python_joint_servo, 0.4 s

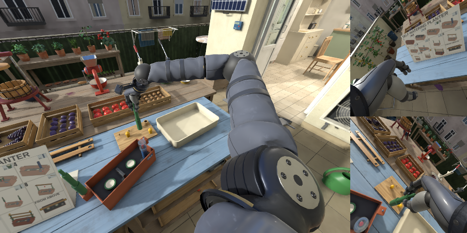R joints 114 57 -117 98 76 -53 45, 609 -296 291, -1 0 -100, 100 6 -1, 10, tips 15 34 124, 24 58 125, 6 59 125, -10 42 56, -22 42 51. L joints 72 107 -60 129 83 -65 33, 392 431 338, 0 0 -100, -100 -10 0, 58, tips 15 -10 125, 23 -83 125, 6 -83 125, -10 -40 66, -22 -39 59. Torso joints 760. Base. Head -46 40. Camera 109 -61 681, 53 -55 -65, -72 -69 0
right.servo_j([1.981, 0.988, -2.046, 1.719, 1.335, -0.918, 0.783])
right.gripper.move(0.010)
right.move_thumb(0.015, 0.034, 0.124)
right.move_index(0.024, 0.058, 0.125)
right.move_middle(0.006, 0.059, 0.125)
right.move_ring(-0.010, 0.042, 0.056)
right.move_little(-0.022, 0.042, 0.051)
left.servo_j([1.258, 1.862, -1.050, 2.255, 1.443, -1.129, 0.583])
left.gripper.move(0.058)
left.move_thumb(0.015, -0.010, 0.125)
left.move_index(0.023, -0.083, 0.125)
left.move_middle(0.006, -0.083, 0.125)
left.move_ring(-0.010, -0.040, 0.066)
left.move_little(-0.022, -0.039, 0.059)
torso.move(0.760)
base.move(0.000, 0.000, 0.000)
head.move(-0.803, 0.706)

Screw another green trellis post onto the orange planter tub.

right.servo_j([2.007, 1.051, -2.088, 1.821, 1.305, -0.908, 0.801])
right.gripper.move(0.000)
right.move_thumb(0.017, 0.050, 0.119)
right.move_index(0.022, 0.049, 0.122)
right.move_middle(0.006, 0.052, 0.121)
right.move_ring(-0.011, 0.042, 0.057)
left.servo_j([1.259, 1.862, -1.049, 2.255, 1.444, -1.131, 0.582])
left.move_little(-0.021, -0.039, 0.059)
